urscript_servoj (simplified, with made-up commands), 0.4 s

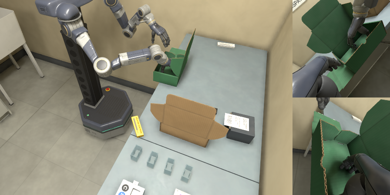R joints 21 65 -69 62 72 -61 -24, 610 -35 897, 1 -1 -100, 56 83 0, 72, tips 15 4 124, 21 86 125, 3 98 125, -12 89 122, -28 91 108. L joints 37 26 -45 121 22 -89 4, 477 143 972, 19 -5 -98, -93 31 -20, 96, tips 15 12 123, 21 -106 124, 4 -106 126, -13 -107 121, -28 -104 102. Torso joints 576. Base. Camera 880 -1022 1783, -26 61 -74, 92 40 0
right: servoj([0.3623, 1.1386, -1.2024, 1.0898, 1.2536, -1.0630, -0.4105])
right: rq_move(62)
right: set_thumb([0.015, 0.004, 0.124])
right: set_index([0.021, 0.086, 0.125])
right: set_middle([0.003, 0.098, 0.125])
right: set_ring([-0.012, 0.089, 0.122])
right: set_little([-0.028, 0.091, 0.108])
left: servoj([0.6451, 0.4616, -0.7825, 2.1078, 0.3809, -1.5506, 0.0775])
left: rq_move(0)
left: set_thumb([0.015, 0.012, 0.123])
left: set_index([0.021, -0.106, 0.124])
left: set_middle([0.004, -0.106, 0.126])
left: set_ring([-0.013, -0.107, 0.121])
left: set_little([-0.028, -0.104, 0.102])
set_torso([0.576])
set_base([0.000, 0.000, 0.0000])

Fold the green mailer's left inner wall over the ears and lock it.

right: servoj([0.3301, 1.1446, -1.2225, 1.0343, 1.2498, -1.0937, -0.4105])
right: rq_move(73)
right: set_thumb([0.015, 0.005, 0.124])
right: set_index([0.020, 0.087, 0.126])
right: set_middle([0.005, 0.089, 0.128])
right: set_little([-0.028, 0.091, 0.109])
left: servoj([0.9924, -0.0754, -0.7962, 2.2354, 0.2772, -1.2032, -0.3248])
left: set_thumb([0.015, 0.012, 0.124])
left: set_index([0.022, -0.107, 0.124])
left: set_middle([0.004, -0.106, 0.125])
left: set_little([-0.028, -0.104, 0.103])
set_torso([0.575])
set_base([0.000, 0.000, -0.0003])
